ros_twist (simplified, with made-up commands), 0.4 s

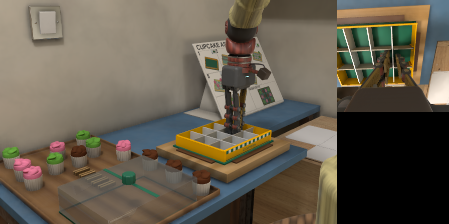R 305 -740 62, 0 1 -100, -41 -91 -1, 16. Camera 125 243 393, 35 -89 -28, -93 -36 0

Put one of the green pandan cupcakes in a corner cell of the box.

twist: {linear: {x: 0.000, y: 0.001, z: 0.014}, angular: {x: 0.00, y: 0.00, z: 0.00}}
gripper: {position: 0.014}
